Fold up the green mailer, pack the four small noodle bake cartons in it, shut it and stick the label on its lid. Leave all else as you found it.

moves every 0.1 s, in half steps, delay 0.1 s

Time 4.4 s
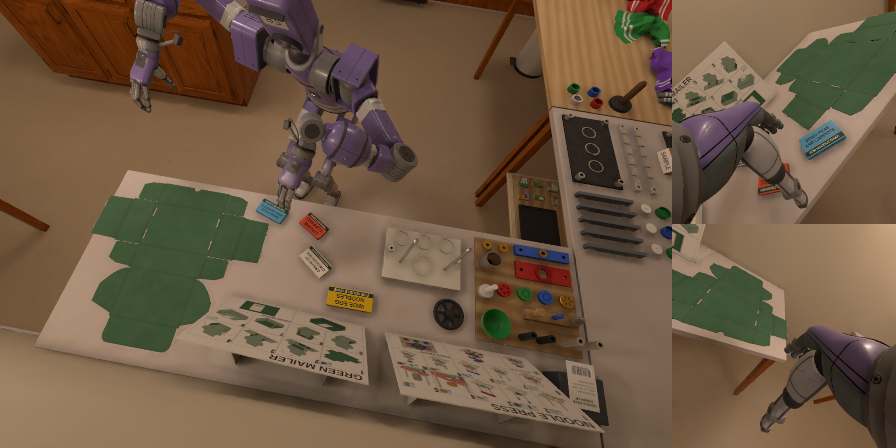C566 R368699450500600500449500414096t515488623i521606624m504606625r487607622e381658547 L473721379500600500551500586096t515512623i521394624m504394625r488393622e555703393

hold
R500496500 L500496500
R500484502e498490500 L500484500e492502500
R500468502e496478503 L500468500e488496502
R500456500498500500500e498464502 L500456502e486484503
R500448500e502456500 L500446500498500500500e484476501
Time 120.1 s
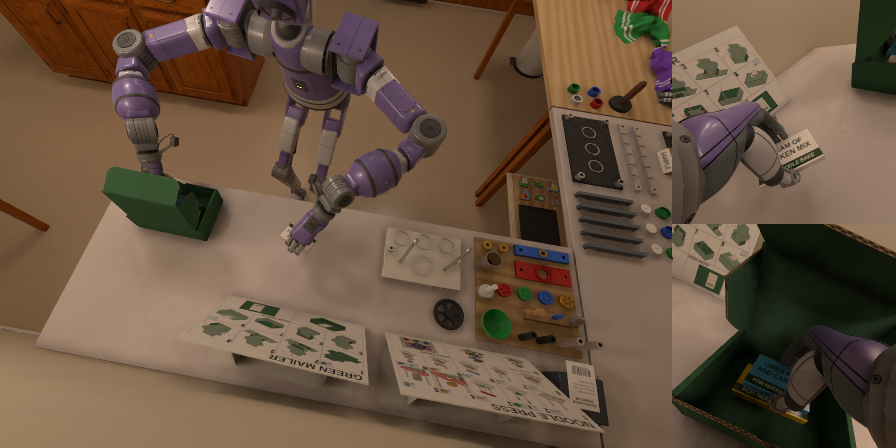C566 R380732372522597491479496402051t516512624i521578626m504578625r487578621e355678473 L478729343480597510560504580051t515487625i521421626m504421626r487421622e569674394

R497540496 L447486555500478500500
R502518500 L443490562500474500500
L439490565500474500500e452510471
R502504502 L437492563500474500500e443512466
L434492568500472500500e425514461
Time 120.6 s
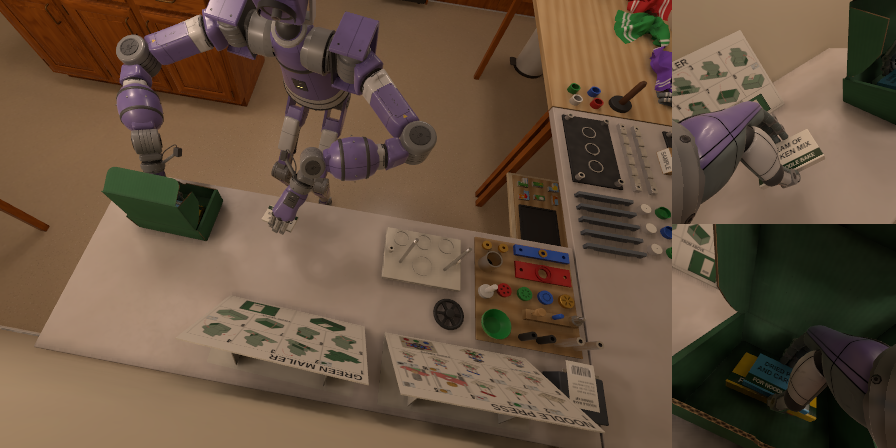C566 R379740371521597491479495402051t516512624i521578626m504578625r487578621e356681472 L464725358478597505541505591051t515487625i521421626m504421626r487421622e561676389

L431496573502470500500e407520461
L432496570502472500500e397520465
L457500543500482500500e431512479
Le472508493
Rt499512499 L500500500
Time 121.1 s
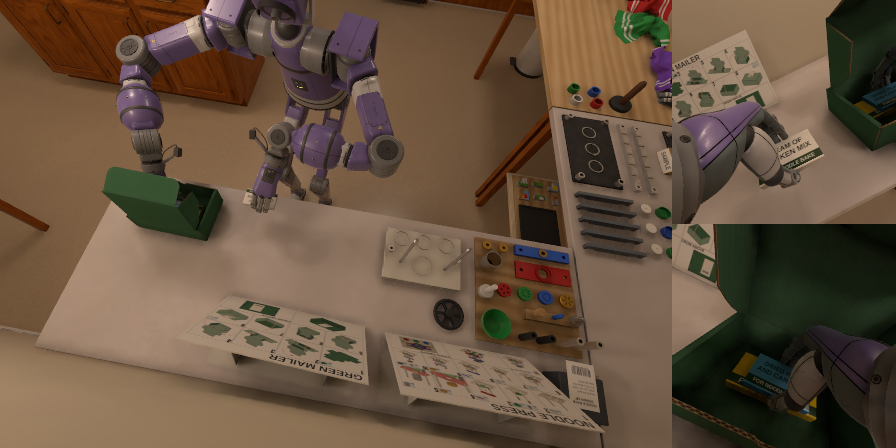C566 R379740371521597491479495402051t516512624i521578626m504578625r487578621e356681472 L449725373477597500521505598051t515487625i521421626m505421626r487421622e540680381

hold
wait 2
R500502500t499506500i500497500m500497500r500499500
R500500500t499500500i500499500m500499500r500499500
R500498500t500499500i500501500m500501500r500501500
R500488502t500499500i500502500m500502500r500502500 L491498504
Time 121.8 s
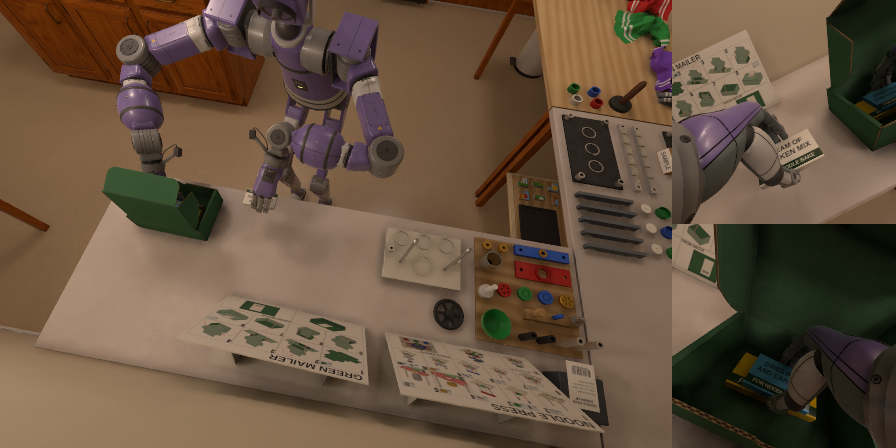C566 R379740371521597491479496402053t516510624i521578626m504578625r487578621e356681472 L449725373477597500521504598051t515487625i521421626m505421626r487421622e540680381

R497450507502500502500t500499500i500503500m500503500r500503500 L449496518
R489414518503500504500t500498500i500503500m500503500r500504500 L403494533e387504483
R472420554510500510500t500493500i500509500m500509500r500510500 L375494538e361502488
R452448589520498517500t500490500i500512500m500512500r500513500 L372494535e362502502
R426474594522498520500t500493500 L372496531e367502516
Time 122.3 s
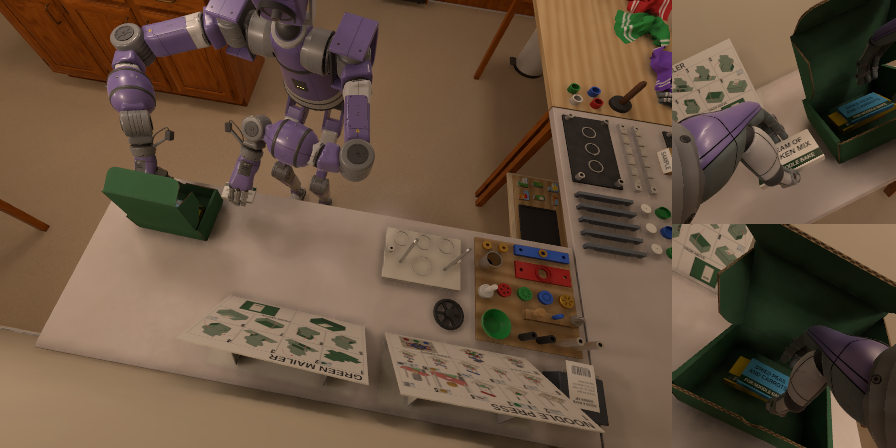C566 R375725379515599496479499402065t516505624i521586626m504585625r487586621e354675476 L429724379478597501521504598051t515487625i521421626m505421626r487421622e520681378

R403490580520498519500m500506500 L370496523e369500527
R382500562515500513500 L368500513e376496534
R373500537510500510500 L373502498e390494542
R374492490 L381506466e404490543
R389488450502500502500 L392518437
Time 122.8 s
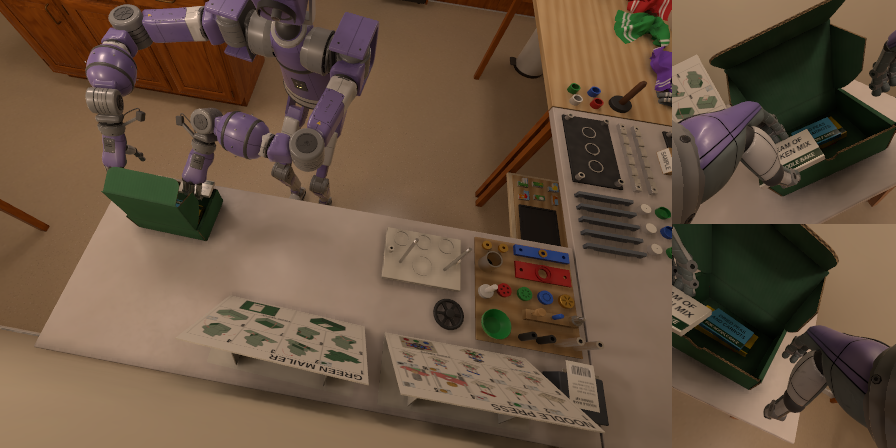C566 R346723396502600509479510403078t515500624i521593626m504593625r487594621e352670490 L395723383478598501521504598051t515487625i521421626m505421626r487421622e487681386

R434494454 L421550438
R473498479 L447572455
L475564478
L492536491
L501516496
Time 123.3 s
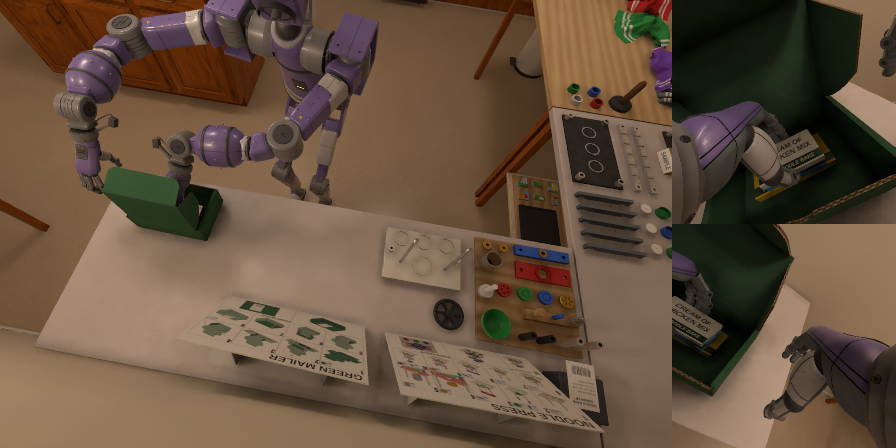C566 R335722389503599510479510403078t515500624i521593626m504594625r487594621e353670480 L379736372478597501521504598051t515487625i521421626m505421626r487421622e472684396

hold
hold
hold
R507488464479508486500t500506500i500495500m500495500r500494500
R515478430458514471500t500512500i500490500m500489500r500488500 L502504498
R516480415454516464500t499512500i500489500m500488500r500487500
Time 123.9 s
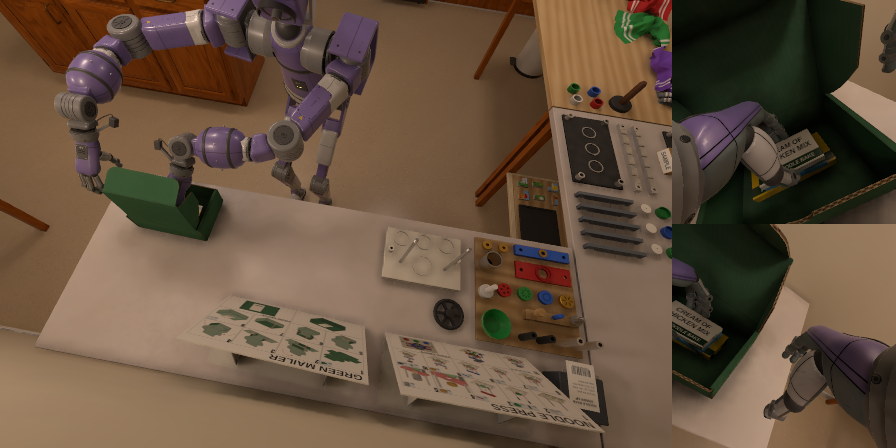C566 R335721386506600505477506403076t516501624i521592626m504593625r487593621e353671480 L380737372477597500521505598051t516487625i521421626m505421626r487421622e472685397

R513486418463512466500t499502500i499500500m501500500r500496500e509520464
R509492419472508469500t500506500i500498500m500499500r500497500e514520446
R508496427478504472500t500503500i500496500m500496500
R527504460485500466500t500503500i500497500m500497500
R547504489490496459500m500498500
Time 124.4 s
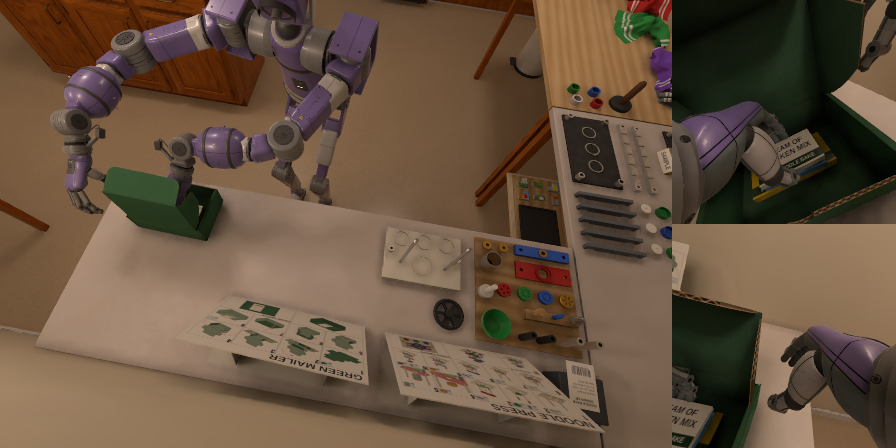C566 R340717364534590474467485407055t515513624i521583626m504583626r487581621e356677469 L380737372477597500521505598051t516487625i521421626m505421626r487421622e472685397

R556508495495494452500t500501500i500499500m500499500 Lm499503499r501503499
R556510485496492450500t501505499i500496499m500498499
R540508484497494466500t501510499i500494499m500496499
Rt501499500i500499500m500499500
Rt501495501
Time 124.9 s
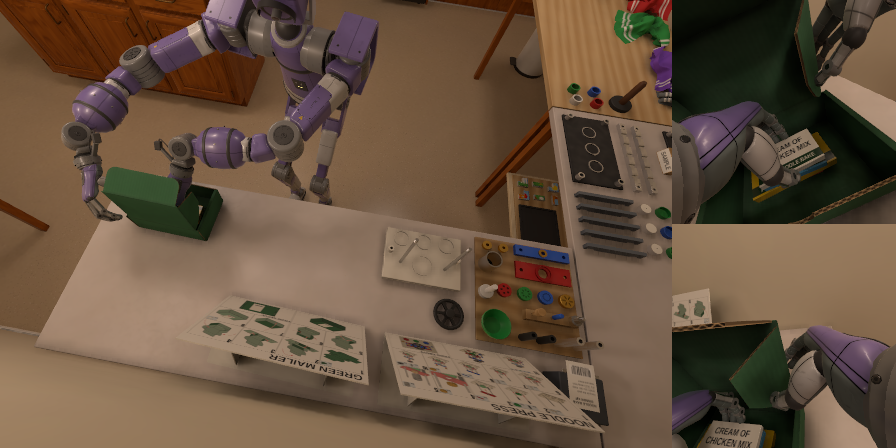C566 R353718360566570472467493406045t514518624i521578625m504579625r487580621e359684464 L380737371477597500521505598051t516487625i521421626m504421625r488422621e472685397

R500500500500500500500t501493501
Rt501495501i500501500
R502500498500498498500t501500500i500494500m500494500r500495500
R507502497499498496500i500488500m500489500r500489500
R511502496499498494500t501501500i500488500m500488500r500488500
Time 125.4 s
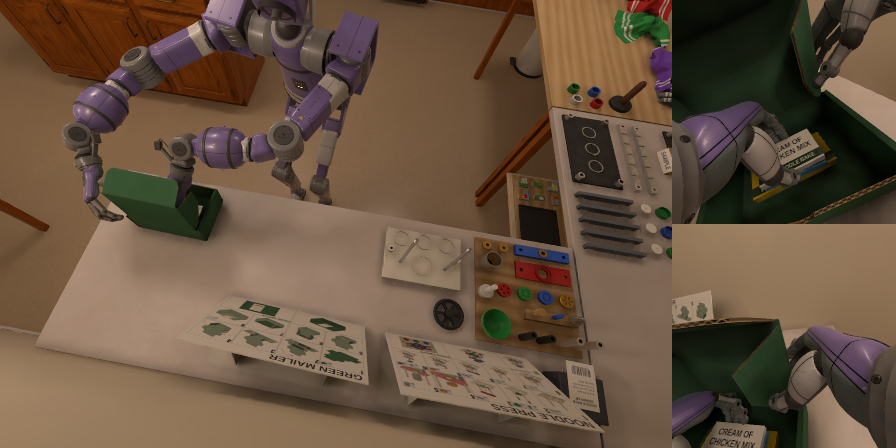C566 R353718360567569472467493406050t514513625i521578625m504578625r487579621e360684464 L380737372477597501521505598051t516487625i521421626m504421625r488422621e472685397

R511502496501498494500t501500500i500487500m500488500r500488500
R509502494501498494500t501503500i500499500m500500499r500494500
R509502494499500494500t501509499i500499499m500502499r500497500
R509502492499500494500
R509502492499500494500t501510499i500496499m500498500r500496500
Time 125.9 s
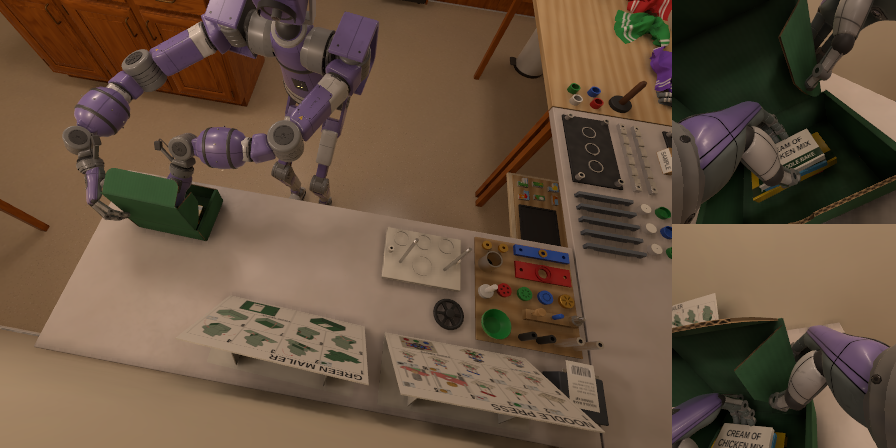C566 R356718359571565473468494405036t514516624i521565625m504568625r487565621e361685462 L380737371477597500521505598051t516487625i521421626m504421625r488422621e472685397

R508500488499500494500m500497500
R506500489499500494500m500497500
R504500491t501504500i500497500m500497500r500497500
R503500495t501504500m500497500
Rt501504500i500497500m500497500r500497500
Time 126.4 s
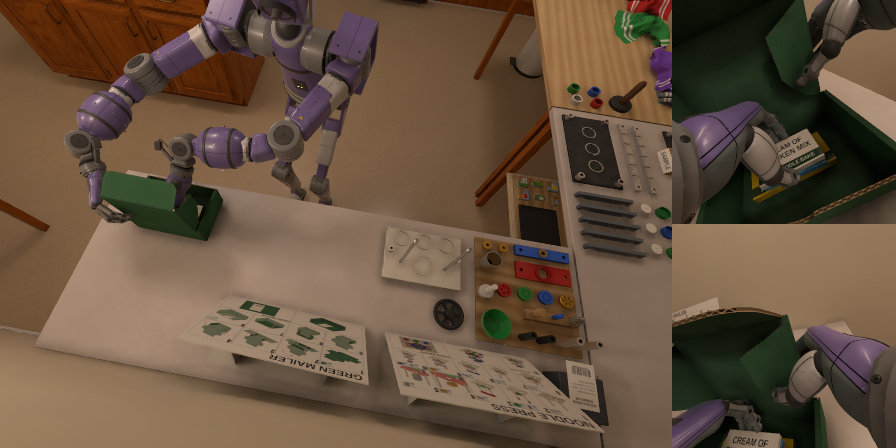C566 R358718357574561472468495405024t514524624i521561624m504565625r487561621e362687459 L380737371477597500521505598051t516487625i521421626m504421625r488422621e472685397

Rt501505499i500497500m500497500r500497500
Rt502505499i500497500m500497500r500497500
Rt502505499i500497500m500497500r500497500
Rt501506499i500497499m500497500
Rt501507499i500496499
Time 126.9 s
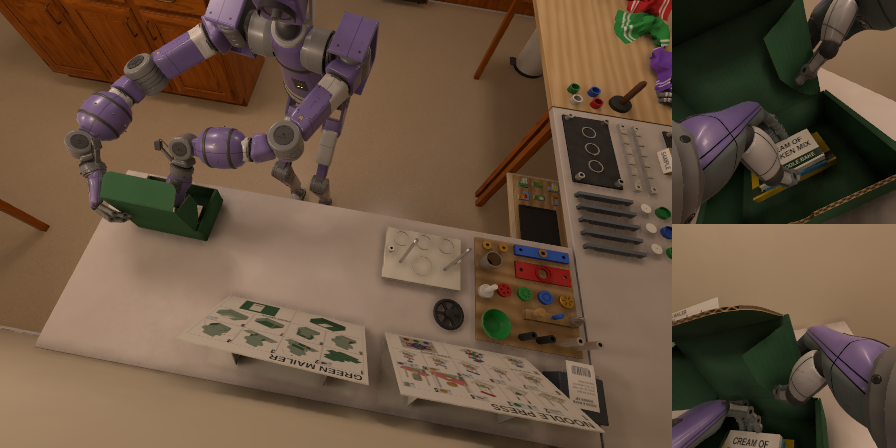C566 R358718357574562472468495405016t514527623i521557625m504560625r487557622e362687459 L380737371477597500521505598051t516487625i521421626m504421625r488422621e472685397

Rt501508499i500495499m500497500r501498499
Rt501509498i500494498m500497499r501497499
Rt501510498i499493498m500496499
Rt501510498i499493498m500496499
Rr500498499
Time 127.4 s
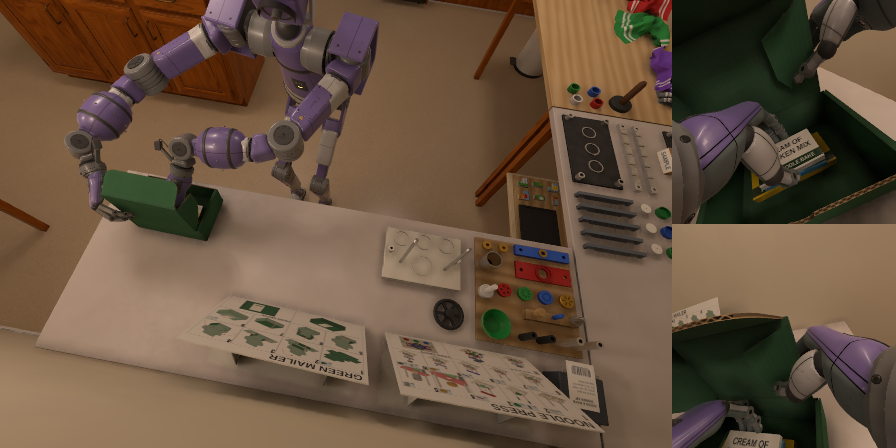C566 R358718357574562472468495405006t515533623i521553624m504556624r488555621e362687459 L380737371477597500521505598051t516487625i521421626m504421625r488422621e472685397

R485498507502502510500t500504499i500497499m500499500r500499499 L500502500t499494499i500503499m500501500r500501500
R461496522503506526500t500499500i501500500m500501500r501500500 L500500500t500501500i500501500m500501500r500501500
R437492531504510544500i500501500m500502500r500501500e471464542 L500498500i500499500m500499500r500499500
R428490528504510554500t500498500i500502500m500503500r500502500e473454540 L500496500t500501500i500498500m500498500r500498500
R436468529509504559500t500498499i500502499m500503500r500503500e478448535 L507474505t500501500i500497500m500497500r500497500
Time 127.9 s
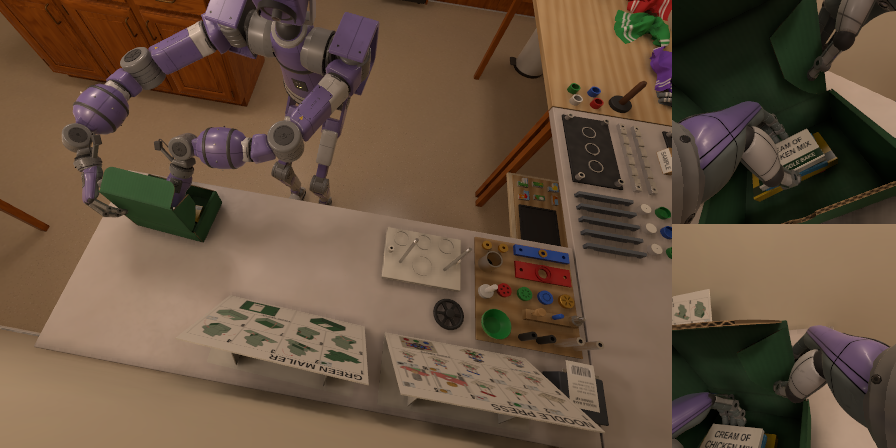C566 R351718360561574471466491406008t515532624i521555625m504555624r488555621e359683465 L380737371477597501521504598054t516489625i521420626m504421625r488422621e472685397

R448434539516496562500t500497500i500503500m500504500r500504500e480436532 L521436514t500502500i500497500m500497500r500497500e521466473
R471396540522490559500t500490500i500513500m500512500r500513500 L545424534t500507500i500492500m500492500r500491500e541464461
R501372535525486554500t500485501i500519501m500516501r500518500 L577446560t499510500i500489500m500488500r500487500e561482456
R525370524523484546500t500481501i500522501m500517501r500521501 L607474561e584502451
R539394511519486533500t500487501m500514501r499515500 L631494534e605508451
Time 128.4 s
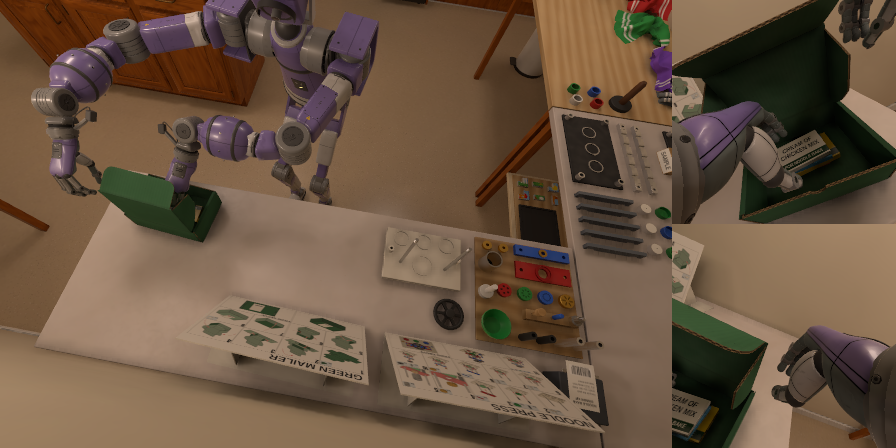C566 R339699370515598485477489403029t515523624i521567625m504568624r488568621e355666471 L389724379477597500521505598069t516495625i521411626m504412625r488412621e480680389

R552424496512490520500t500494500i500508500m500509500 L632500507e614508458
R562460482506494509500 L615502492502500500500e606506469
R576484471t500501500r500501500 L573502468509496513500e596510479
R590492460 L520504435517490533500
R609494444 L484512428517488537500
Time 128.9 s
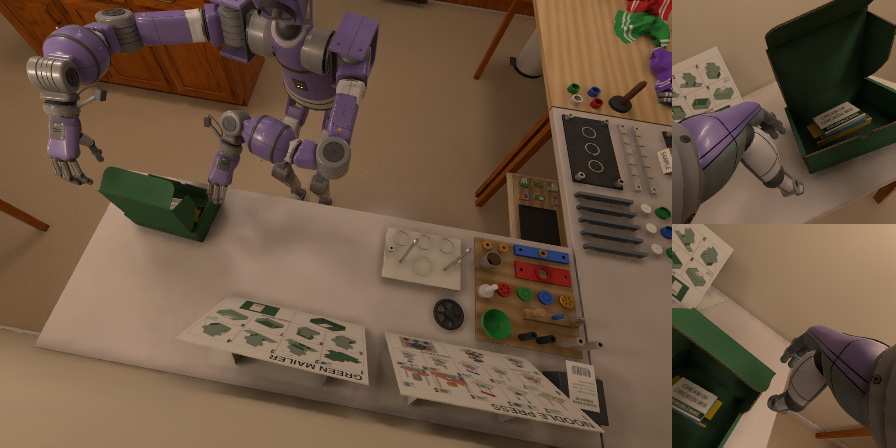C566 R352681369499600495485494401056t515511624i521582625m504582625r487582621e357656466 L417723380473596501520504598078t515500624i521407626m504406625r488406621e507682380

R621496430 L469520453508492521500
R599512442 L468526480
R550538472e513504473 L477528494
R513552504e493518507 L486524501
R503552528e481524530 L494522501
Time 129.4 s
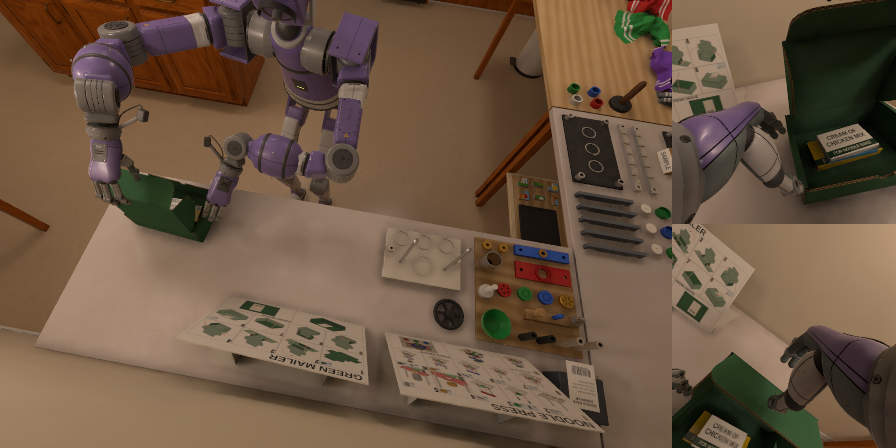C566 R377684355499600495486495401055t515512624i521582625m504582625r487583621e363655453 L411728370457590506514500599078t515500625i521407626m504406625r488406621e510689381

R505550538e479524537 L498518502
R505550536e482520534 L500514500500500500500
R504558534t500499500e484522534
R504550534
R507556537 Lt498499500
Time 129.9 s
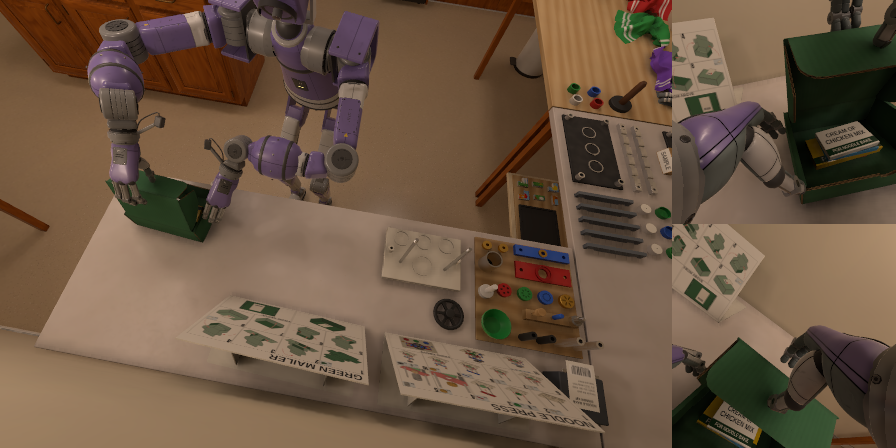C566 R379696363499600494486494401055t516512624i521582625m504582625r487583621e359661461 L411730370456590507514499599079t516501624i521407626m504406625r488406621e510689382

R507554537t499499500 Lt497498500
R504554534
R503548528
R502540520t499501500 Lt497498500
R501530514 Lt496498500
